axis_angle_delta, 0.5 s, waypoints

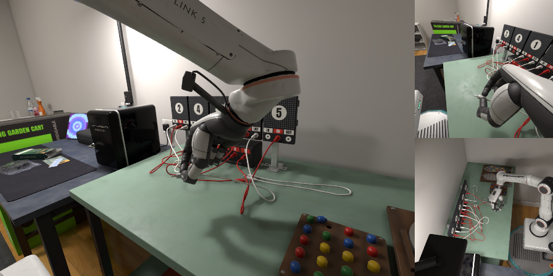R 440 -77 877, -35 33 -88, 68 73 0, 0, tips 25 53 155, 26 78 157, 9 64 89, -15 61 80, -31 59 72. Base. Camera 131 -386 1097, 77 58 -28, 59 -81 -6

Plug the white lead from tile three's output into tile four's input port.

position: 0.0 0.6 0.4; rotation: -0.07 -0.06 -1.00 2.1; gripper: 0.0; thumb: 0.0 0.4 -0.2; index: 0.0 -0.4 -0.2; middle: 0.0 0.0 0.1; ring: 0.1 0.0 0.0; little: 0.1 0.0 0.0
base: 0.0 0.0 0.0
